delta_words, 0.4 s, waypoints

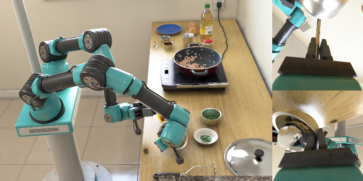R 45 1013 1093, -17 78 61, -80 25 -55, 9. L 1 946 1239, 78 -36 -52, 62 25 75, 16. Camera 1098, -4 55 83, 100 8 0

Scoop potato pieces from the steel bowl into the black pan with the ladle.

R right 2 up 3 near 3 tipaway 3 cw 1 tipleft 2 close 9 L left 12 up 8 away 12 tipleft 1 close 16
